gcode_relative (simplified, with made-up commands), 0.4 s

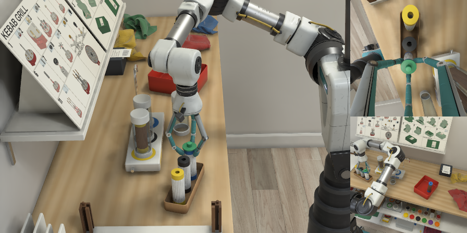R 477 82 108, 0 0 -100, 74 -68 0, 31, tips 0 -22 198, 19 11 199, -19 11 199. Base. Camera 401 1331 1042, 8 -84 -54, -100 -6 -5

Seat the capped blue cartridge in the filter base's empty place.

G91 G1 X0.5 Y-1.8 Z37.9 A0.0 B0.0 C0.0 S16.3
M100 (index) 0.0 1.0 0.2
